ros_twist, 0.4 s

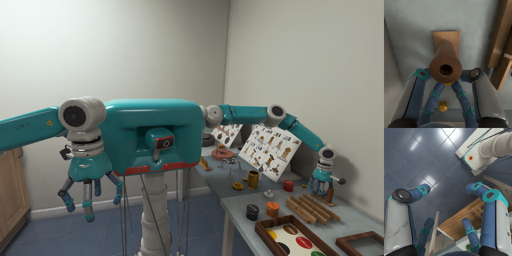R 415 -186 253, 0 0 -100, 0 100 0, 79, tips 0 -46 123, 46 0 123, 0 46 123, -46 0 123. L 276 770 24, 1 0 -100, 70 -71 0, 22, tips 0 17 123, 17 0 123, 0 -18 123, -17 0 123. Base. Camera 845 -92 532, -92 31 -23, 31 95 2

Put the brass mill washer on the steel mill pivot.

right_twist: {linear: {x: 0.000, y: 0.000, z: 0.000}, angular: {x: 0.00, y: 0.00, z: 0.00}}
right_gripper: {position: 0.080}
right_thumb: {thumb_x: 0.000, thumb_y: 0.000, thumb_z: 0.000}
right_index: {index_x: 0.000, index_y: 0.000, index_z: 0.000}
right_middle: {middle_x: 0.000, middle_y: 0.000, middle_z: 0.000}
right_ring: {ring_x: 0.000, ring_y: 0.000, ring_z: 0.000}
left_twist: {linear: {x: -0.001, y: -0.003, z: 0.151}, angular: {x: 0.00, y: 0.00, z: 0.00}}
left_gripper: {position: 0.019}
left_thumb: {thumb_x: 0.000, thumb_y: 0.000, thumb_z: 0.000}
left_index: {index_x: 0.000, index_y: 0.000, index_z: 0.000}
left_middle: {middle_x: 0.000, middle_y: 0.000, middle_z: 0.000}
left_ring: {ring_x: 0.000, ring_y: 0.000, ring_z: 0.000}
cmd_vel: {linear: {x: 0.000, y: 0.000}, angular: {z: 0.000}}
